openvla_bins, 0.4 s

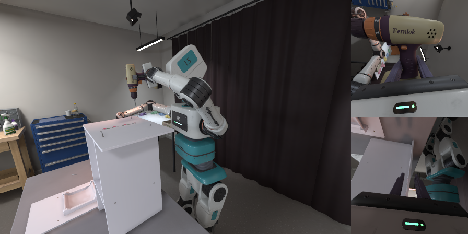R -317 191 1068, 50 74 -44, 77 -16 61, 35. L -195 -267 939, -36 -26 90, -23 -91 -35, 47. Base. Camera 703, -3 -98 -22

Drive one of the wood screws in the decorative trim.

141 146 117 128 130 128 70 128 128 128 128 128 128 73 128 128 128
